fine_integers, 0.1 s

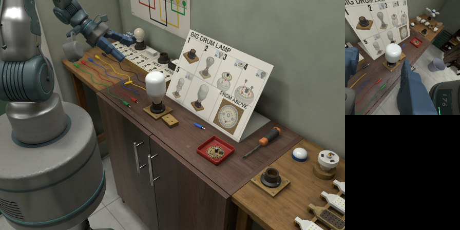R 432 -19 261, 11 -76 -64, -99 -14 1, 90. Base. Camera -466 -731 863, 69 39 -62, 46 -88 -4
43242,-1941,26054,18359,-15869,8553,9000,0,0,0

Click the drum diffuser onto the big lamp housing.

done
